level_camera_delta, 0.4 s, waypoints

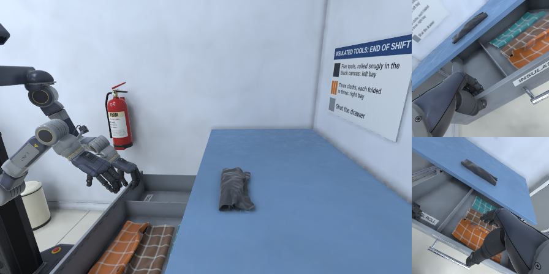R -373 375 682, -5 98 18, 99 7 -10, 95, tips 15 -8 124, 21 101 125, 4 102 125, -13 102 122, -28 101 104. L -371 507 897, 7 100 -6, -99 7 10, 11, tips 15 -36 124, 22 -62 126, 4 -63 125, -12 -64 121, -27 -59 109. Base. Camera 1282, -1 30 95, 100 4 0

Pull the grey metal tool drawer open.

R500500500500500500499t500500500i500500500m501500500r500499500l500499501 L466500503500500500489t501482494i499513495m500504498r500501500l500502500 B500500500
